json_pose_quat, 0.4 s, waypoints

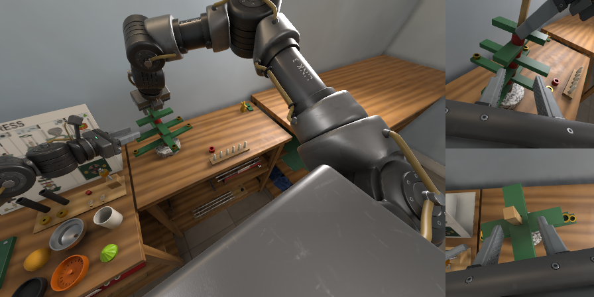R 677 -81 249, 57 7 -82, 13 -99 0, 52. L 628 25 214, 42 -85 -31, -90 -44 0, 43. Camera 116 -42 591, 54 -35 -76, -54 -84 0
{"right": {"position": [0.677, -0.081, 0.249], "rotation": [0.019, -0.952, -0.060, -0.299], "gripper": 0.052}, "left": {"position": [0.628, 0.025, 0.214], "rotation": [0.311, 0.687, -0.429, 0.498], "gripper": 0.043}}

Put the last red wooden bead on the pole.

{"right": {"position": [0.620, -0.107, 0.253], "rotation": [0.017, -0.956, -0.061, -0.287]}}
